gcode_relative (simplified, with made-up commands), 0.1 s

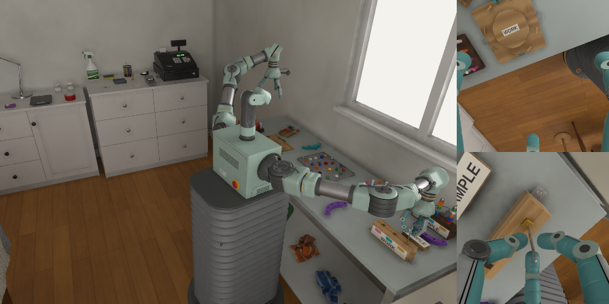R 432 -581 132, -15 -3 -99, -99 -5 15, 15, tips 0 -15 146, 13 7 146, -14 8 147. L 498 414 399, 0 0 -100, 0 -100 0, 142, tips 0 82 147, 71 -41 147, -71 -41 147. Base. Camera -747 -1022 1044, 48 73 -49, 84 -54 2

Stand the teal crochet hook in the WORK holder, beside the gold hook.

T1 G91 G1 X0.0 Y0.1 Z0.3 A0.0 B0.0 C0.0 S21.4
T1 M100 (index) 0.2 0.7 0.9
